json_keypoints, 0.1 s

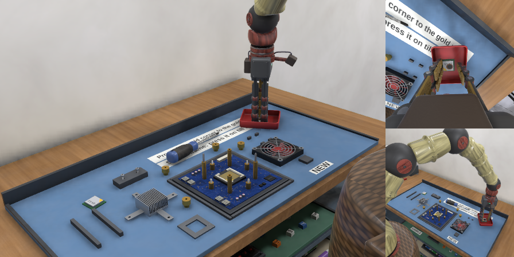R 694 -117 40, 0 0 -100, 74 -67 0, 40. Camera -304 622 596, 80 -41 -43, -48 -88 -4
{"arm": {"points": [693.9, -116.8, 159.7, 672.0, -96.8, 39.6, 716.7, -136.9, 39.8]}}

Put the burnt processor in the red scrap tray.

{"arm": {"points": [693.3, -117.2, 189.9, 671.0, -97.7, 69.7, 717.2, -136.3, 70.0]}}
